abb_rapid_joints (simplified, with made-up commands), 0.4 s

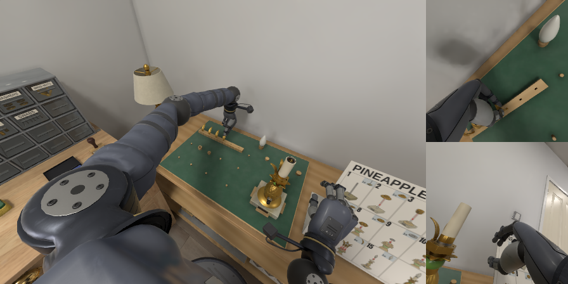R joints 47 35 -96 132 -56 -97 99, 463 -62 207, 88 14 -45, 47 -16 87, 30, tips 15 24 125, 24 69 125, 6 69 125, -10 40 67, -21 39 60. L joints 80 34 -93 40 86 -76 10, 632 382 63, -56 5 -83, -83 -8 56, 0, tips 15 -36 125, 16 -54 125, 6 -43 71, -10 -40 64, -21 -39 57. Torso joints 659. Base. Camera 113 51 612, 55 44 -71, 63 -78 0
T_ROB_R: MoveAbsJ [46.9,34.6,-95.6,132.1,-56.0,-97.3,98.9], v10, fine, tool0;
T_ROB_R: g_MoveTo 29.9;
T_ROB_R: Set_thumb [15.0,24.2,124.6];
T_ROB_R: Set_index [23.7,69.1,125.1];
T_ROB_R: Set_middle [6.1,69.2,125.1];
T_ROB_R: Set_ring [-9.8,40.2,66.6];
T_ROB_R: Set_little [-21.3,39.0,60.0];
T_ROB_L: MoveAbsJ [79.7,34.0,-92.7,40.2,85.6,-75.7,9.6], v10, fine, tool0;
T_ROB_L: g_MoveTo 0.0;
T_ROB_L: Set_thumb [14.9,-36.2,124.5];
T_ROB_L: Set_index [16.3,-54.0,125.3];
T_ROB_L: Set_middle [6.4,-43.3,71.2];
T_ROB_L: Set_ring [-9.6,-40.0,63.7];
T_ROB_L: Set_little [-21.3,-39.4,57.4];
Set_torso [658.8];
Set_base [0.0,0.0,0.0];

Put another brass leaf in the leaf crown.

T_ROB_R: MoveAbsJ [47.0,34.7,-95.5,132.5,-55.8,-97.3,98.6], v10, fine, tool0;
T_ROB_R: Set_thumb [15.2,24.1,124.2];
T_ROB_R: Set_index [23.7,68.6,125.1];
T_ROB_R: Set_middle [6.0,69.0,125.0];
T_ROB_R: Set_ring [-9.9,40.4,66.2];
T_ROB_R: Set_little [-21.4,39.0,59.5];
T_ROB_L: MoveAbsJ [85.4,36.6,-92.9,54.2,84.8,-82.0,19.2], v200, fine, tool0;
T_ROB_L: g_MoveTo 0.1;
T_ROB_L: Set_thumb [15.5,-38.1,124.2];
T_ROB_L: Set_index [16.0,-52.2,125.2];
T_ROB_L: Set_middle [6.3,-43.3,71.6];
T_ROB_L: Set_ring [-9.6,-40.1,63.6];
T_ROB_L: Set_little [-21.4,-39.3,57.3];
Set_torso [656.4];
